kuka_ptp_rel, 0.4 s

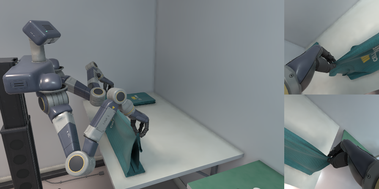R joints 68 53 -51 117 50 -102 17, 441 -317 1033, -2 0 -100, 100 0 -2, 0, tips 15 36 124, 21 50 126, 2 49 125, -13 47 122, -27 49 109. L joints -32 72 71 119 -45 -106 -69, 442 299 1033, -1 -1 -100, -100 0 1, 1, tips 16 -36 125, 22 -53 126, 5 -51 127, -13 -47 122, -28 -49 109. Torso joints 589. Base. Camera 121 -1114 1524, 37 87 -32, 92 -38 1

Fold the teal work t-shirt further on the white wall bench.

R: PTP_REL {A1 -2.69, A2 -0.44, A3 -3.24, A4 -6.19, A5 -3.04, A6 3.68, A7 -0.91}
L: PTP_REL {A1 -0.22, A2 -1.65, A3 2.55, A4 -6.67, A5 0.88, A6 5.15, A7 3.58}
L: GRIP(0.0)
